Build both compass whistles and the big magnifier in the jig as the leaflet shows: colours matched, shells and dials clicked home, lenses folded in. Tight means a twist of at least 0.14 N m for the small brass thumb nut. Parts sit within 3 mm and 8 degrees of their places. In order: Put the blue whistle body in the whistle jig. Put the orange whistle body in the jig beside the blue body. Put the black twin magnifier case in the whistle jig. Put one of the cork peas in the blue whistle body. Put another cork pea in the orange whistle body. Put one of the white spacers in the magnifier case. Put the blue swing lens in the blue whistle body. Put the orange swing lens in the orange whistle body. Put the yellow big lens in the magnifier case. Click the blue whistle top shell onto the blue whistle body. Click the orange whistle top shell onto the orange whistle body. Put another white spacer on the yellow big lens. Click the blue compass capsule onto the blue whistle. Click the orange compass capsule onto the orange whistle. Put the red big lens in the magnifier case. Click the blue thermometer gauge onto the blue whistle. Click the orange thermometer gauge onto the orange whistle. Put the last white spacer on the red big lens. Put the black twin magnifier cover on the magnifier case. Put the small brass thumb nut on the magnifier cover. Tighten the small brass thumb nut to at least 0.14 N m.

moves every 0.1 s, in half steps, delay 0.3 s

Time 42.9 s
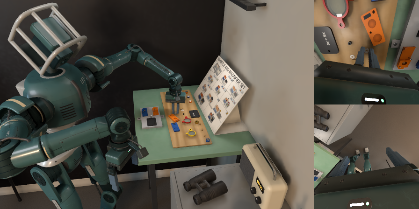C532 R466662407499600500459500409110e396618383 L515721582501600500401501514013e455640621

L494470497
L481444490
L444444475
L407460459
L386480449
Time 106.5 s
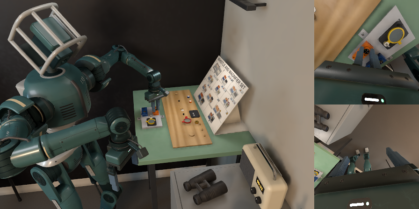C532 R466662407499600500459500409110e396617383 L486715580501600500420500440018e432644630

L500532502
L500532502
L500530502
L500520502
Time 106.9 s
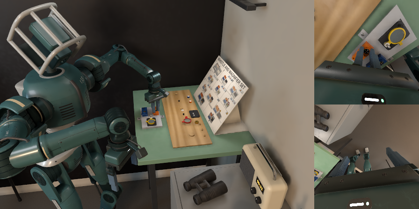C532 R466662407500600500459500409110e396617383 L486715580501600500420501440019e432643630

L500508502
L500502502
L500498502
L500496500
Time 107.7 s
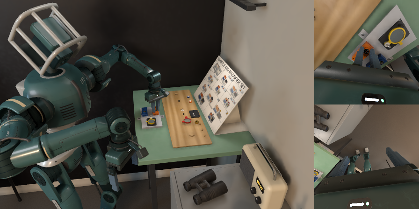C532 R466662407499600500459500409110e396618383 L486715580501600500420500440018e432644630

hold
L500502500500500500540
L500502502500500500540
L500502502500500500540
L500500500500500500540
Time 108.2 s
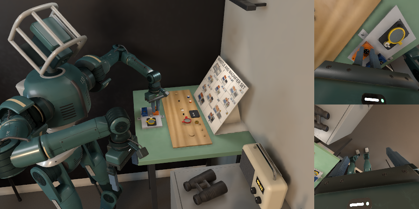C532 R466662407499600500459500409110e396617383 L486715580501600500420500440018e432644630

L500500500500500500540
L500498500500500500540
L500480500500500500540
L507462495500502500536
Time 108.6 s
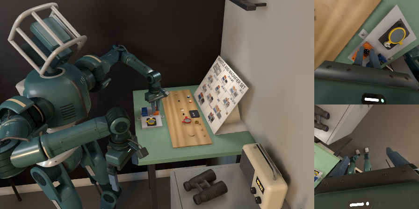C532 R466662407499600500459500409110e396617383 L486715580501600500420500440018e432644630

L536470481500512500500
L569486466500524500500
L597496451500532500500
L614500443500538500500
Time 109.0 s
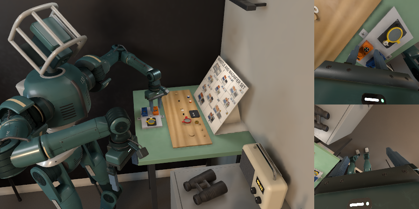C532 R466662407499600500459500409110e396617383 L487710579501600499419500442053e434643630

L618502439500540500500e618468425
L616510441500540500500e608470416
L597526451500532498500
L572540465500524498500
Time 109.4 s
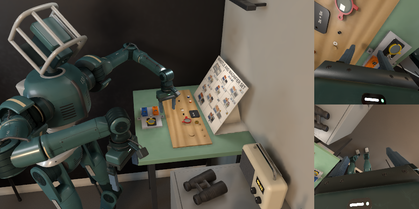C532 R466662407499600500459500409110e396617383 L509709568500600499407500464066e460637617

L538530482500514498500
hold
hold
hold
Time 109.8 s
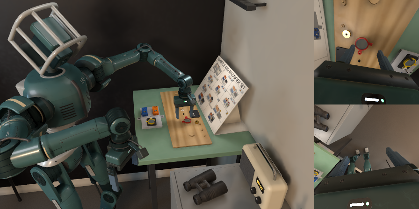C532 R466662407499600500459500409110e396617383 L528715558500600499401500486066e474635603

hold
hold
L502510502
L502518502500502500500
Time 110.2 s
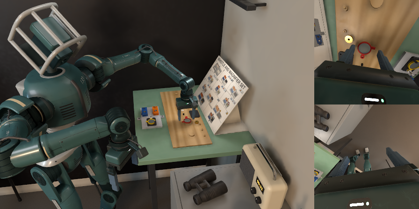C532 R466662407499600500459500409110e396617383 L528715558500600499401500487066e474635604

L502516500
L500510500
L500506500
hold
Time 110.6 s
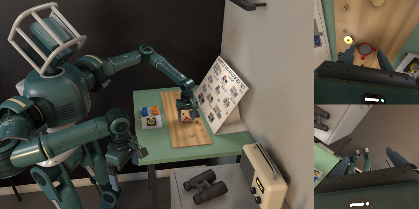C532 R466662407499600500459500409110e396617383 L529718558500600500401500488066e474636603

hold
hold
L500500500500500500482
hold
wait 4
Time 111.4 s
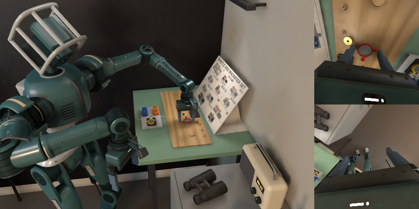C532 R466662407499600500459500409110e396617383 L529719558501600499401500488066e474637603

hold
hold
L494482501
L484452500
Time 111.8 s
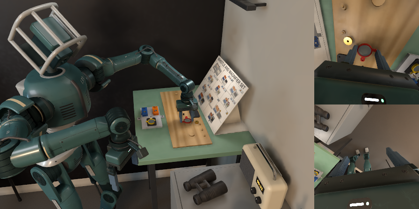C532 R466662407499600500459500409110e396617383 L529719558501600499401500488052e474637603

L456444500
L414462500
L384482499
L372494498
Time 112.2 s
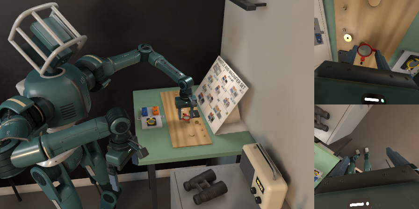C532 R466662407499600500459500409110e396617383 L524711558501600499401501488052e470635608

L369500500
L369502500
L386506499
L422512499
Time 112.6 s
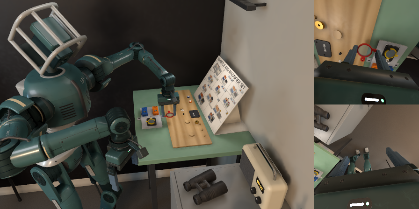C532 R466662407499600500459500409110e396617383 L497708558501600500401501488052e456638620

L456514500
L484512500
L496506500500502502500
hold
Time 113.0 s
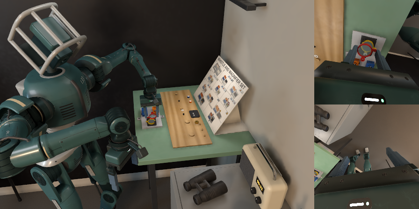C532 R466662407499600500459500409110e396617383 L479710558501600500401501487052e447640625

hold
L500502500
L502504500
L502506500
L500508500
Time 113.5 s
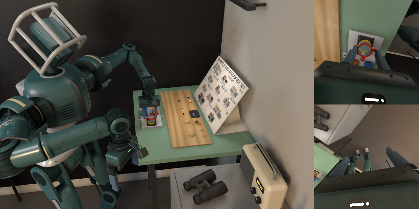C532 R466662407499600500459500409110e396617383 L478711558500600500401500488052e447640625

L500512500500500498500
L500516500
L500518500
L500516500
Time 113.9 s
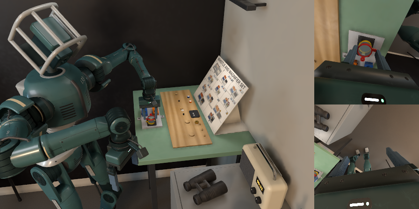C532 R466662407499600500459500409110e396617383 L479713558500600500401500488052e448640625

L500512500
L500506500
L500504500
hold
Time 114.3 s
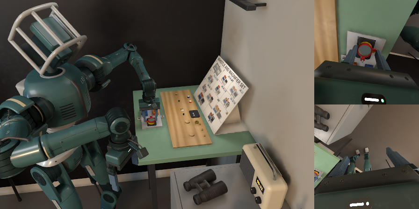C532 R466662407499600500459500409110e396617383 L479716558501600500401501488052e449640624

hold
L500500500500500500510
hold
hold
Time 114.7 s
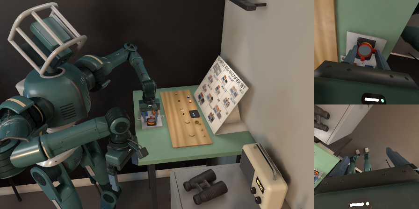C532 R466662407499600500459500409110e396617383 L479717558501600500401501488052e449640624

hold
L500496500
L500474500
L500454502
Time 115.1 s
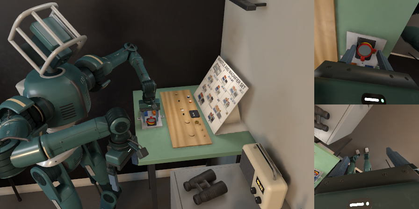C532 R466662407499600500459500409110e396617383 L479717558501600500401501488062e449640624

L509460513
L524478526
L545492551
L565498573
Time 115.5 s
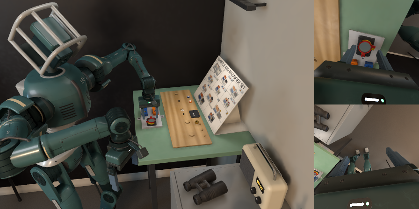C532 R466662407499600500459500409110e396617383 L479710559501600500401501488062e446640625

L576502588
L581500594
L583500594
L583500594
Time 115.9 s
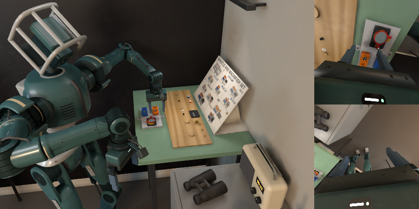C532 R466662407499600500459500409110e396617383 L492709574501600499401501488062e441640628

L583500594
L585500597
L587500599502500500500
L585502597
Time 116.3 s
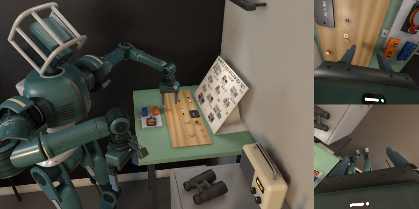C532 R466662407499600500459500409110e396617383 L511709595501600499401500488062e443639627

L578506588
Re500500500 L569512579e566494456
L551528555
L535538535
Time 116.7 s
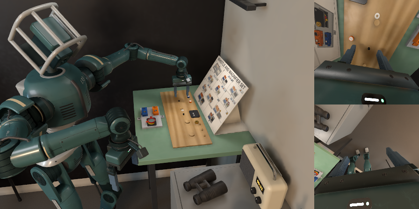C532 R466662407499600500459500409110e396617383 L529709616500600499401500488062e455639620

L515530515
L506510505
hold
hold
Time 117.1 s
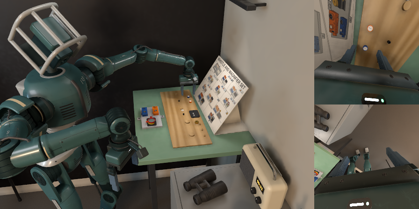C532 R467662407499600500459500409110e396617383 L537716625500600500401500488062e465640613

L502510498500500498466
L502520500
L500518500
L500512500
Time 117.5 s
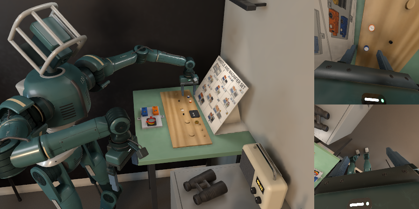C532 R466662407499600500459500409110e396617383 L537716625501600500401501488062e465640613

hold
hold
hold
L500500500500500500472
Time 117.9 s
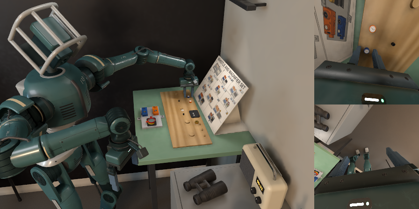C532 R466662407499600500459500409110e396617383 L537719625501600500401501488028e466641612

hold
hold
hold
L498496500
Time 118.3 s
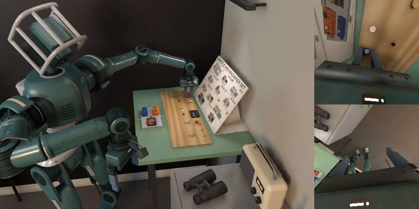C532 R466662407499600500459500409110e396617383 L537719625501600500401501488016e466641612

L494468497
L487444493
L462452478
L433476464
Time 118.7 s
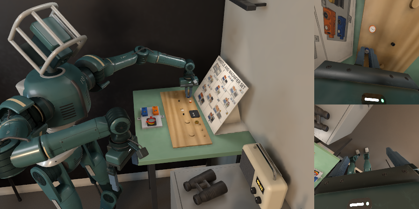C532 R467662407499600500459500409110e396617383 L536716624501600500401501488014e464640613

L410492449
L395498440
L386500435e406520537
L382500433
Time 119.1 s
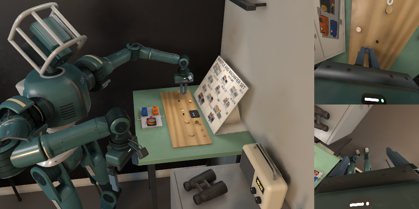C532 R466662407499600500459500409110e396617383 L523710617502600501401502488013e449639624

L382502433
L382502434498500504500
L382502434e425510509
L386502435e429508505
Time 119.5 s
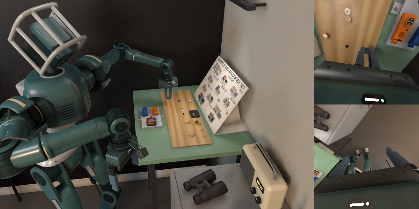C532 R466662407499600500459500409110e396617383 L498709603502600501401502488013e428643631

L403504445e444506501
L426506459
L456514476
L481522490
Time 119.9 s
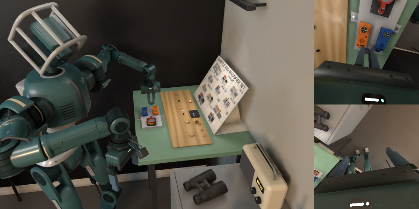C532 R466662407499600500459500409110e396617383 L474710590502600500401502488013e413644633

L494518497
L500510500
hold
hold
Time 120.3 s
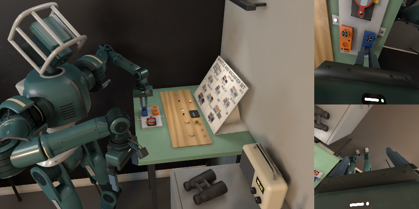C532 R466662407499600500459500409110e396617383 L468713586501600500401501488013e411643633

hold
L500502500500498500500
L500504502
L500508502
L500510500
L500514500
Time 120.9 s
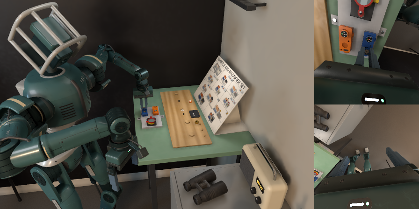C532 R466662407499600500459500409110e396617383 L469714586501600500401501487013e411643633

L500520500
L500526500
L500532500
hold
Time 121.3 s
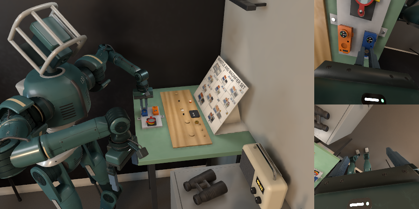C532 R466662407499600500459500409110e396617383 L469715586501600500401501487013e412643633

hold
L500516502
L500506502e500506498
L500500500e498506500
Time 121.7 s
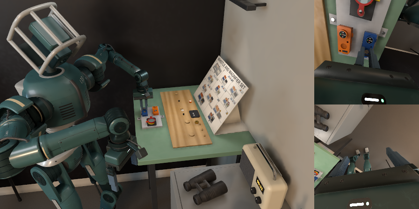C532 R466662407500600500459500409110e396617383 L469716586501600500401501487014e412643633

L500494500e500504498
hold
L500496500
hold
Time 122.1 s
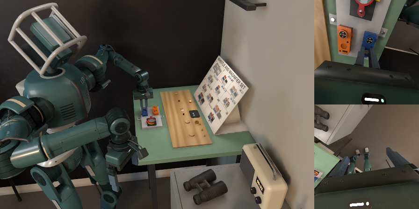C532 R466662407499600500459500409110e396618383 L469716586501600500401501487014e411644633

hold
hold
hold
hold
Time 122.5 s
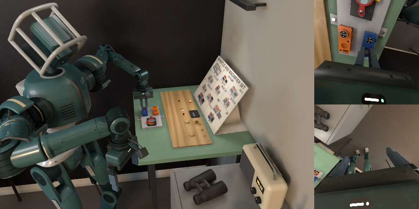C532 R466662407499600500459500409110e396618383 L469715586501600500401501487014e411644633

L500504500
L500506500
hold
hold
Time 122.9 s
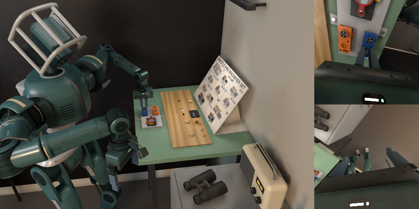C532 R466662407499600500459500409110e396618383 L469715586501600500401501487014e411644633

hold
hold
hold
hold
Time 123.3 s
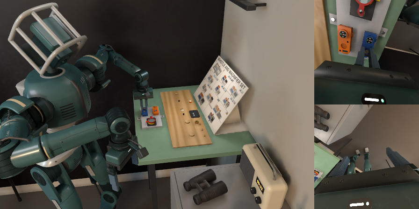C532 R466662407499600500459500409110e396618383 L469716586501600500401501487014e411644633

hold
hold
hold
hold
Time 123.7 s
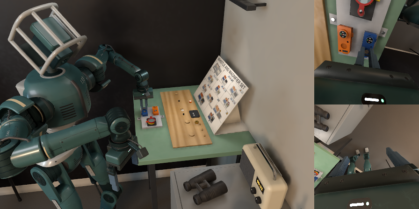C532 R466662407499600500459500409110e396618383 L469716586501600500401501487014e411644633

L500500500500500500515
hold
hold
hold
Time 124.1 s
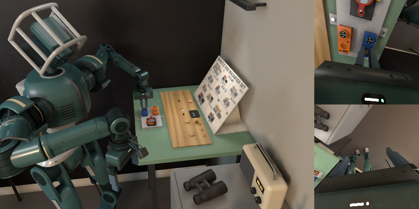C532 R466662407499600500459500409110e396618383 L469716586501600500401501487014e411644633

hold
L500490500
L502474502
L523474508500498500500
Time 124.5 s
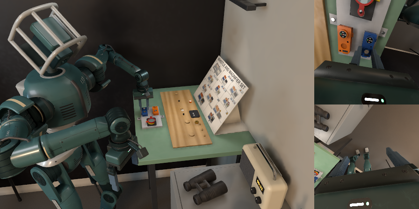C532 R466662407499600500459500409110e396618383 L469716586501600500401501487029e411644633

L553486517500494500500
L586496528500492500500e560504498
L613500539500488500500e583502492
L627500542500486500500e594492487
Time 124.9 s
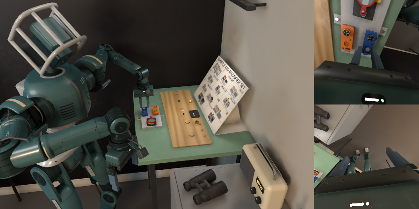C532 R466662407499600500459500409110e396618383 L472711588501600500401501486029e414643633

L631500543502486500500e598486479
L630500545502486500500
L630500545500486498500
L626504544500488498500
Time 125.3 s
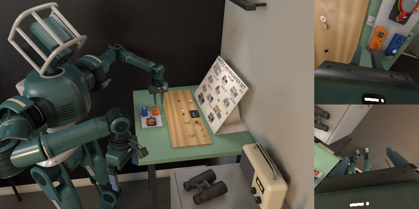C532 R466662407499600500459500409110e396617383 L497711596500600499403500477029e434642630

L625506542502488498500
L603514534502490498500
L570528523502492498500
L535526515
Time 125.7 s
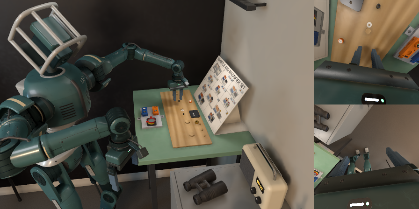C532 R466662407499600500459500409110e396617383 L525711605500600499405500467029e457638619

L511514507
hold
hold
L500510500
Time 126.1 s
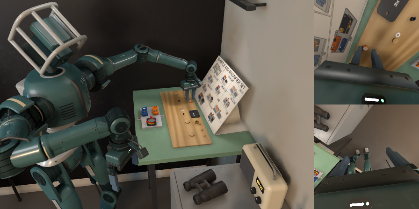C532 R467662407499600500459500409110e396617383 L539716610500600500407500463029e466639611

L500518500
L500518502
L502512500
hold
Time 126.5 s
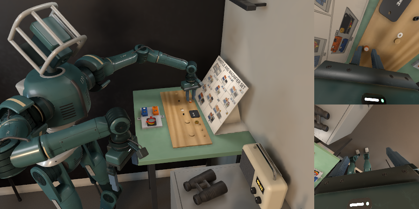C532 R466662407499600500459500409110e396617383 L539717610501600500407501463029e467639611

L500502500498500500500
hold
hold
L500500500500500500472
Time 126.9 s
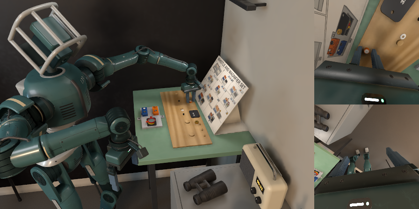C532 R466662407499600500459500409110e396617383 L539719610501600500407501463029e467640611

hold
hold
hold
hold
